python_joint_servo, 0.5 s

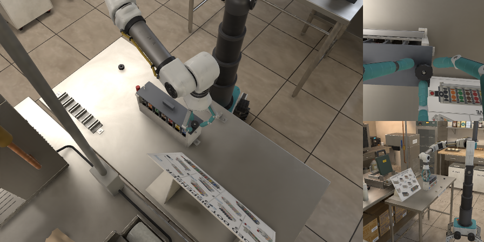R joints 82 16 -102 79 -95 75 -163, 518 40 132, 0 0 -100, 68 74 0, 35, tips 0 -23 199, 21 12 199, -21 12 200. Torso joints 536. Base. Camera 964 184 998, -44 -19 -88, -42 91 1
arm.servo_j([1.438, 0.286, -1.777, 1.379, -1.660, 1.309, -2.849])
arm.gripper.move(0.035)
arm.move_thumb(0.000, -0.023, 0.199)
arm.move_index(0.021, 0.012, 0.199)
arm.move_middle(-0.021, 0.012, 0.200)
torso.move(0.536)
base.move(0.000, 0.000, 0.000)

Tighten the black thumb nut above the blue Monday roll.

arm.servo_j([1.438, 0.286, -1.776, 1.380, -1.660, 1.309, -2.846])
arm.gripper.move(0.008)
arm.move_thumb(0.000, -0.012, 0.197)
arm.move_index(0.007, 0.004, 0.196)
arm.move_middle(-0.007, 0.004, 0.196)
